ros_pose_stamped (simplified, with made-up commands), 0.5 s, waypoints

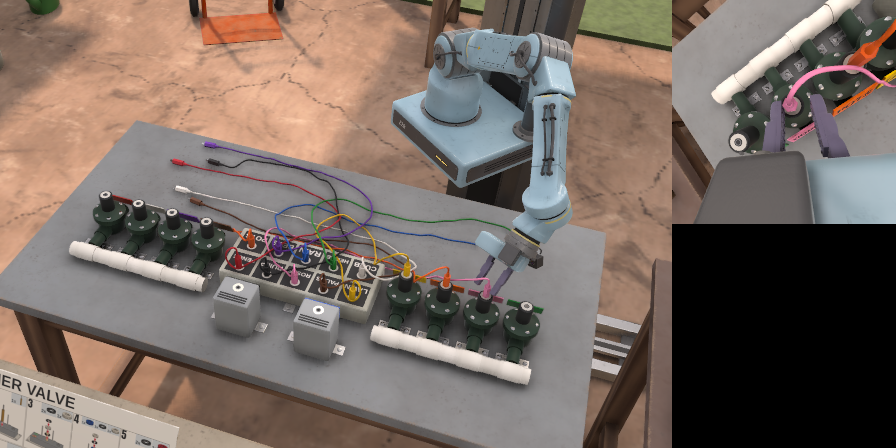R 442 619 127, 66 15 -74, 27 -96 4, 27. Base. Camera 1264 1303 1268, -39 -60 -69, -85 52 3
pose: {position: {x: 0.4420, y: 0.6187, z: 0.1269}, orientation: {x: -0.922, y: -0.132, z: -0.363, w: 0.030}}
gripper: {position: 0.0266}
base: {forward: 0.0000, left: 0.0000, turn_left: 0.000}

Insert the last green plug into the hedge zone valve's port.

pose: {position: {x: 0.4114, y: 0.6115, z: 0.1857}, orientation: {x: -0.945, y: -0.056, z: -0.317, w: 0.061}}
